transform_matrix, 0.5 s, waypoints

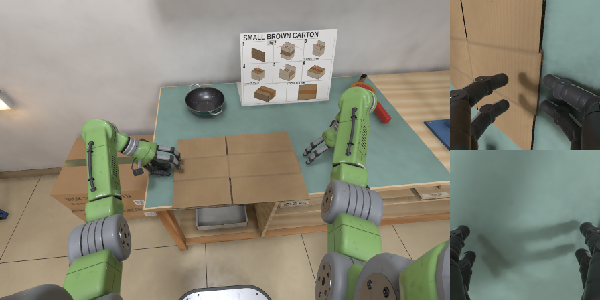R 562 -415 751, 0 -3 -100, -1 100 -3, 126, tips 18 -74 147, 18 74 147, -18 74 147, -18 -74 147. L 553 151 754, 1 -67 -75, -2 75 -67, 41, tips 19 29 146, 18 -28 146, -18 -28 146, -18 28 147. Base. Head -4 52. Camera 109 -6 1401, 61 -4 -79, -7 -100 0
right matrix: -1.000 -0.010 0.002 0.562 -0.010 0.999 -0.033 -0.415 -0.002 -0.033 -0.999 0.751; gripper: 0.126; thumb: 0.018 -0.074 0.147; index: 0.018 0.074 0.147; middle: -0.018 0.074 0.147; ring: -0.018 -0.074 0.147
left matrix: -1.000 -0.016 0.010 0.553 -0.018 0.746 -0.665 0.151 0.003 -0.665 -0.746 0.754; gripper: 0.041; thumb: 0.019 0.029 0.146; index: 0.018 -0.028 0.146; middle: -0.018 -0.028 0.146; ring: -0.018 0.028 0.147
base: 0.000 0.000 0.000
head: -0.068 0.905

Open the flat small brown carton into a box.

right matrix: -1.000 -0.019 0.002 0.561 -0.019 0.999 -0.033 -0.411 -0.001 -0.033 -0.999 0.737
left matrix: -1.000 -0.011 0.017 0.552 -0.019 0.743 -0.669 0.149 -0.005 -0.669 -0.743 0.739; gripper: 0.042; thumb: 0.018 0.031 0.148; ring: -0.018 0.031 0.147
